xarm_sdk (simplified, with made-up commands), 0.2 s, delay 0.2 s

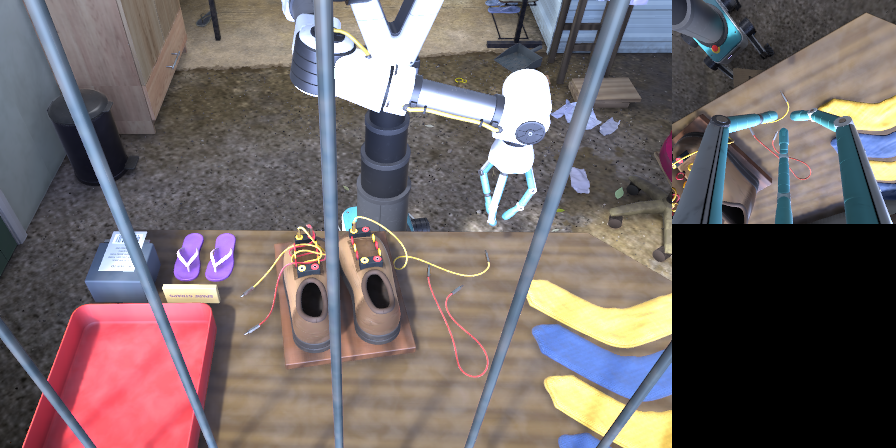R 480 131 949, 0 0 -100, 92 39 0, 23, tips 0 -18 200, 15 9 199, -16 9 200. Base. Camera 1298 -304 1835, -69 8 -72, 14 99 -2
arm.set_servo_cartesian([480.4, 131.1, 949.1, -179.8, -0.3, 112.8])
arm.set_gripper_position(111)
arm.move_thumb(0.0, -17.9, 199.6)
arm.move_index(15.2, 8.9, 199.3)
arm.move_middle(-15.7, 8.7, 199.5)
base.move(0.0, 0.0, 0.0)

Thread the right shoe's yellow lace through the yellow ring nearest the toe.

arm.set_servo_cartesian([480.9, 131.3, 905.3, -179.8, -0.3, 112.8])
arm.set_gripper_position(33)
arm.move_thumb(0.0, -12.6, 198.6)
arm.move_index(9.2, 5.8, 198.2)
arm.move_middle(-9.7, 5.8, 198.1)
base.move(-0.1, 0.0, 0.0)
